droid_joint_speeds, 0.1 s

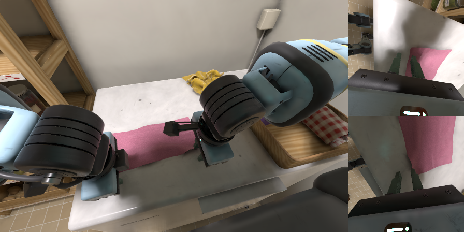R joints 134 41 -98 138 86 -84 9, 374 -139 39, 18 1 -98, 98 -2 18, 26. L joints 136 28 -99 133 -93 82 15, 371 81 37, 18 0 -98, 98 -1 18, 26. Torso joints 342. Base. Camera 212 -21 391, 65 -18 -74, -26 -96 0

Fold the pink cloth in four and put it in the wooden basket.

[0.08, 0.01, 0.13, -0.15, 0.40, -0.08, -0.19, 0.74, 0.05, 0.02, 0.15, -0.15, 0.36, 0.08, -0.21, 0.74, 0.000, 0.000, 0.000, 0.00]
